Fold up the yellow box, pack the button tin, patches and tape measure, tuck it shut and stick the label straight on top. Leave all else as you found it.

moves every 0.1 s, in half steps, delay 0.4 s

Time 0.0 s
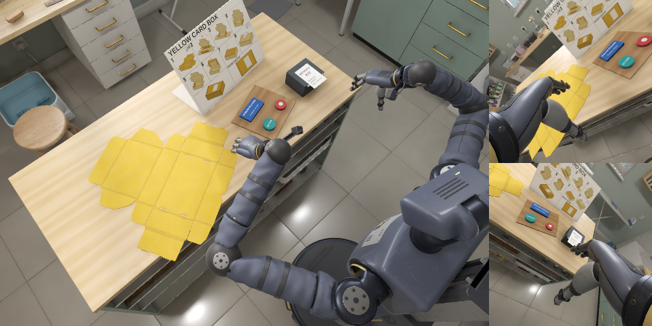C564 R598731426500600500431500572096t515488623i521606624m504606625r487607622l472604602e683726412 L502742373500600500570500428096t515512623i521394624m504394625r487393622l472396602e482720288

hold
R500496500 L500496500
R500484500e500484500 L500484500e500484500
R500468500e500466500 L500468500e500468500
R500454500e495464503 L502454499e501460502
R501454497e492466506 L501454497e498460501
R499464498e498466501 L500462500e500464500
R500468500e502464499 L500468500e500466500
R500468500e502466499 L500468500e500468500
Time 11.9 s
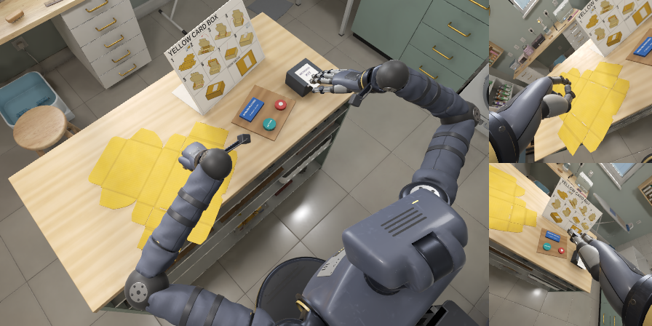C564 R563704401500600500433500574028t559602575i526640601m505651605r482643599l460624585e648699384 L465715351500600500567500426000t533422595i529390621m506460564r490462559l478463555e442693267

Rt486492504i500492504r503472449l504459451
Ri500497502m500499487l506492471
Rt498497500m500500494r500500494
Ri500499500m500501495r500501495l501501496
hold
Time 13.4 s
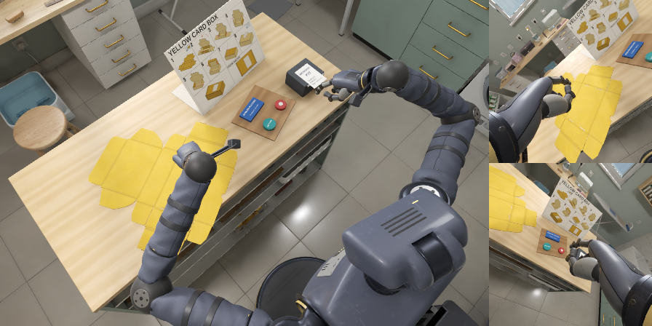C564 R563704401500600500433500574000t533578594i529610621m506540564r490537558l478537554e648699384 L460718353508600503553498415000t533422595i529390621m506460564r490462559l478463555e443707264

L414554461510512501500e523580456
L408562448509510503500e526576452
L405570436507506507500e531572449
L407574428506502508500e532564447
L411576420502500511500e532556447
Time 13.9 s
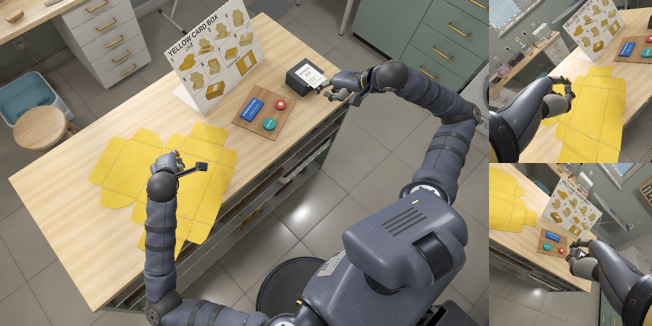C564 R563704401500600500433500574000t533578594i529610621m506540564r490537558l478537554e648698384 L441728347512599510539505408000t533422595i529390621m506460564r490462559l478463555e447729255

L418576413498500511500e533548449
L430572412498498511500e531540453
L440564417496498512500e528532455
L452554424495498511500e523524463
L463542436494498509500e519518471
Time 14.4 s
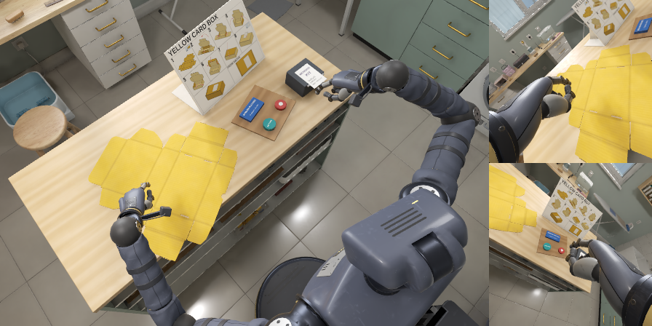C564 R563704401500600500433500574000t533578594i529610621m506540564r490537558l478537554e648699384 L416749327505599514536511407000t533422595i529390621m506460564r490462559l478463555e456746240

L475530454494498506500e513512480
L487516473e508506487
hold
hold
hold
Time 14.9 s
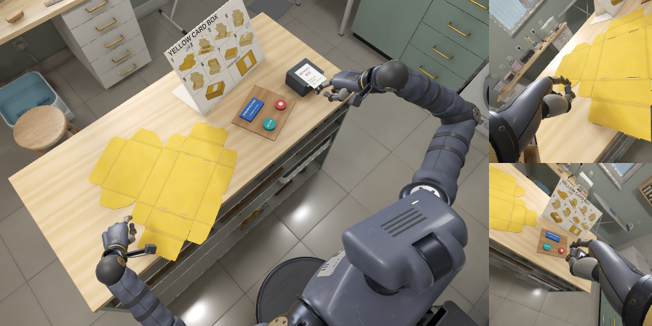C564 R563704401500600500433500574000t533578594i529610621m506540564r490537558l478537554e648699384 L403763307497599510537511408000t533422595i529390621m506460564r490462559l478463555e462752231

hold
L500500500
R497500502
R489502505501496502500
R473506510501490502500
R461510517499486503500e466522518
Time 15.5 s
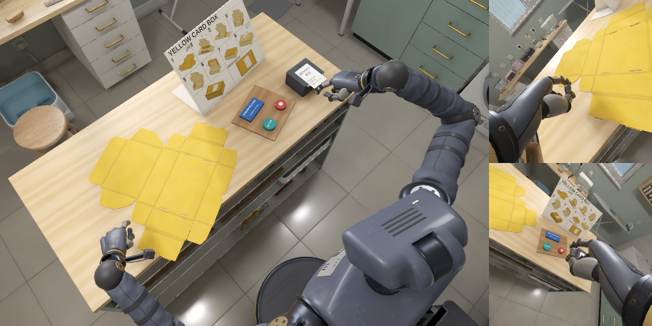C564 R563704401500600500433500574000t533578594i529610621m506540564r490537558l478537554e648699384 L403763306497599510537510408000t533422595i529390621m506460564r490462559l478463555e463753230

R445514522501484504500e452530522
R433522525502482506500e445538522
R421530526502478506500e435544521
R411536525502476506500e424554519
R402546522503474508500e417562512
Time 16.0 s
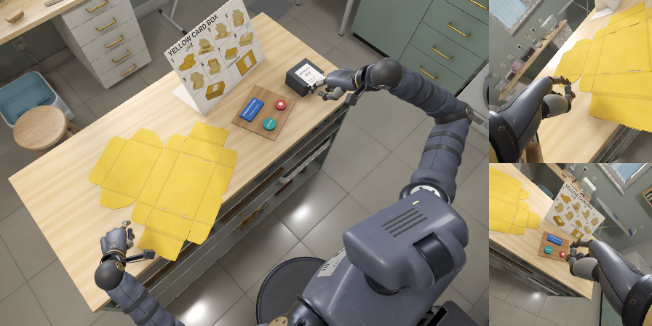C564 R556706404498600500427499569000t533578594i529610621m506540564r490537558l478537554e640703388 L403763306497599510537510408000t533422595i529390621m506460564r490462559l478463555e463753230

R394556517503474508500e411564504
R390566511503474505500e406566495
R387574500503474505500e405568486
R388582490503474505500e407570475
R391586481503476505500e410568466
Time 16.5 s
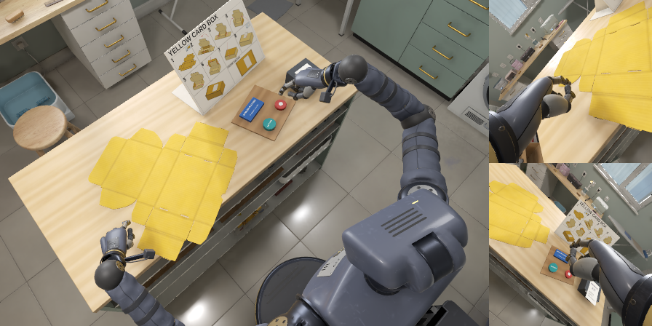C564 R532716410492600500414494551000t533578594i529610621m506540564r490537558l478537554e618718392 L403763306497599510537510408000t533422595i529390621m506460564r490462559l478463555e463753230

R398588469504478502500e415562458
R407586461504478502500e420556452
R414580454504478502500e431550450
R425574451506480501500e439542452
R436564454504484499500e447536453
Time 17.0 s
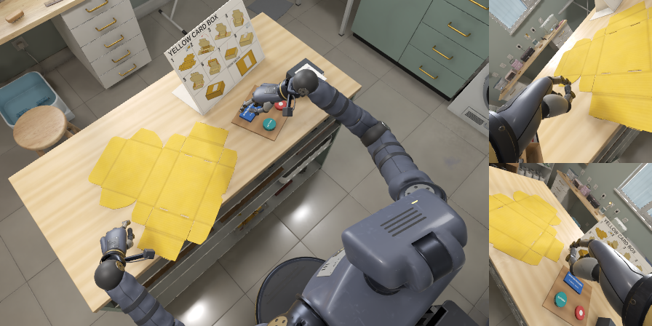C564 R501738408489599499405490528000t533578594i529610621m506540564r490537558l478537554e593736384 L403763306497599510537510408000t533422595i529390621m506460564r490462559l478463555e463753230

R451552458503488501500e458528458
R462540465503490501500e471520467
R476526475503492501500e480512477
R488512486
R497504495
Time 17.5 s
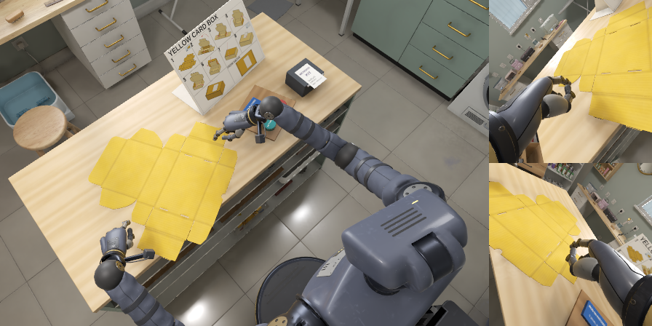C564 R480758396490599500401490510000t533578594i529610621m506540564r490537558l478537554e576747371 L403763306497599510537510408000t533422595i529390621m506460564r490462559l478463555e463753230

hold
hold
R502544499e519504507 L499542498
R501588497e528516498 L501584497499498503500
R502600499 L502598496
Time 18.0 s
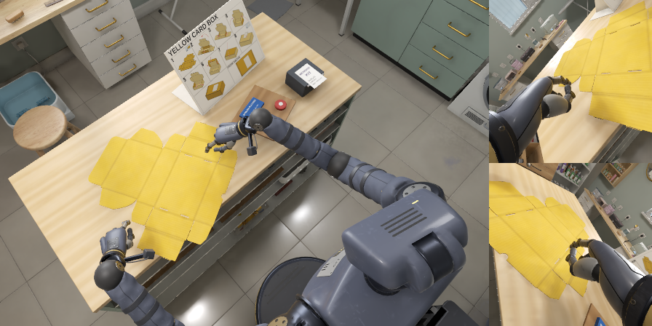C564 R475763391490599501401490505000t533578594i529610621m506540564r490537558l478537554e574748368 L403763306497599510537510408000t533422595i529390621m506460564r490462559l478463555e463753230

R501590497 L501588497
R501564497 L501566497
R502538499 L502540499
R502526499 L502528499
R502524499 L502526499
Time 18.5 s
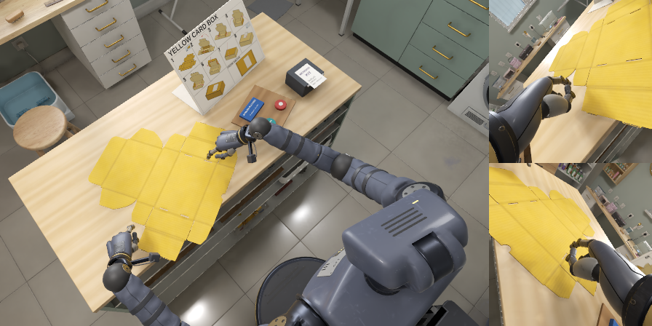C564 R475781391490599501401490505000t533578594i529610621m506540564r490537558l478537554e578753366 L403780305496599509538510408000t533422595i529390621m506460564r490462559l478463555e469758228

R500514500 L502516499
hold
R500502500499500498500
hold
R500502500i500499501 L503502501i500501500
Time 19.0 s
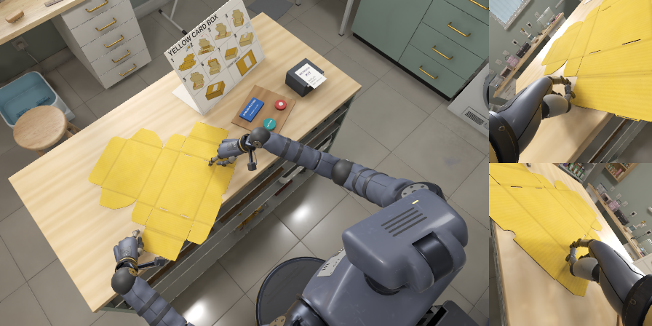C564 R476790390489599501401489505000t533578594i529610621m506540564r490537558l478537554e579754364 L403791305495599509538510408000t533422595i529390621m506460564r490462559l478463555e472760228

L513502494500502500500
R500504500 L523502487500504500500
L532500479500508500500
L534502472499510498500i501502501
L535502470499512498500
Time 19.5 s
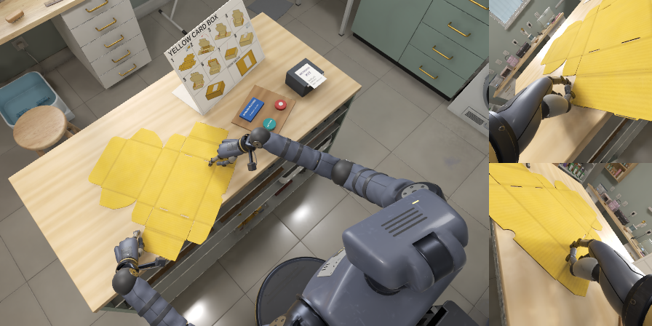C564 R476790390489599500401489505000t533578594i529610621m506540564r490537558l478537554e579754364 L403791305495599510538511408000t533422595i528390621m506460564r490462559l478463555e473760227

L536502471499512498500
L538502470500512500500
L541504471500514500500e524504467
Ri499499500 L548508471499516498500i501503501e527504465
L555512471499518498500e530502461
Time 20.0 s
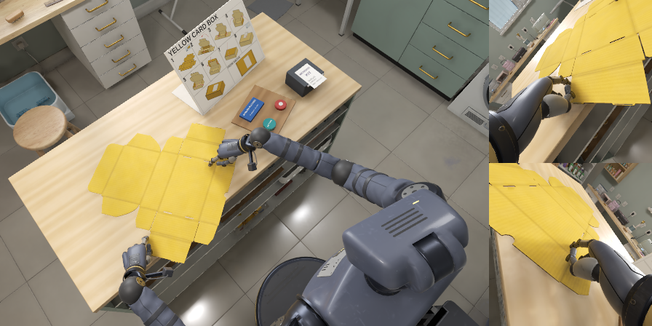C564 R475790390489599500401489505000t533578594i529610621m506540564r490537558l478537554e579754364 L412791298496599510530511405000t533422595i528389621m506460564r490462559l478463555e477761218

L561514472497518499500e533500459
Ri500498501 L563516472497518499500i502505502e532500462
L567516477496520498500e532498465
L566508483497520499500i501504502e528496470
L566500487499518498500
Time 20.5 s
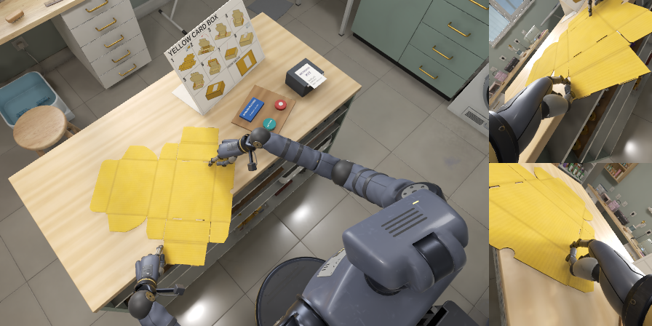C564 R476790390489599500401489505000t533578594i528610621m506540564r490537558l478537554e579754364 L425792290497599512517512402000t533422595i528387620m506460564r490462559l478463555e486762207

L565500490499518498500
L566500495500518500500i500501500
L565500500500518500500
L565500505499518498500i500499500
L564500506499518498500i500497499
